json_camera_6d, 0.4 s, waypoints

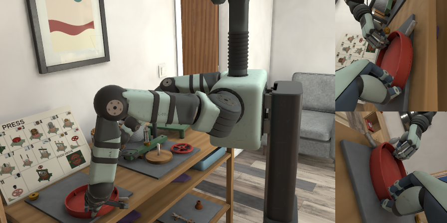R -249 288 1187, -25 95 20, -24 13 -96, 1, tips 12 32 104, 18 45 105, 3 46 106, -10 52 102. L -249 342 1015, -26 89 38, 23 44 -87, 0, tips 13 -34 103, 17 -43 106, 5 -45 105, -10 -50 101. Base. Camera 643, -5 -95 -30
{"right": {"position": [-0.249, 0.288, 1.187], "rotation": [0.937, 0.288, -0.198, -0.244, 0.134, -0.960], "gripper": 0.001, "thumb": [0.012, 0.032, 0.104], "index": [0.018, 0.045, 0.105], "middle": [0.003, 0.046, 0.106], "ring": [-0.010, 0.052, 0.102]}, "left": {"position": [-0.249, 0.342, 1.015], "rotation": [0.939, 0.135, 0.317, 0.230, 0.441, -0.868], "gripper": 0.000, "thumb": [0.013, -0.034, 0.103], "index": [0.017, -0.043, 0.106], "middle": [0.005, -0.045, 0.105], "ring": [-0.010, -0.050, 0.101]}, "base": [0.000, 0.000, 0.000]}

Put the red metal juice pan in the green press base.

{"right": {"position": [-0.249, 0.285, 1.186], "rotation": [0.937, 0.289, -0.199, -0.245, 0.134, -0.960], "gripper": 0.000, "thumb": [0.018, 0.068, 0.082], "index": [0.016, 0.024, 0.094], "middle": [0.004, 0.033, 0.098], "ring": [-0.010, 0.046, 0.100]}, "left": {"position": [-0.249, 0.338, 1.013], "rotation": [0.939, 0.133, 0.318, 0.231, 0.442, -0.867], "gripper": 0.001, "thumb": [0.018, -0.068, 0.082], "index": [0.015, -0.019, 0.093], "middle": [0.004, -0.034, 0.099], "ring": [-0.010, -0.046, 0.100]}, "base": [0.000, 0.000, 0.000]}
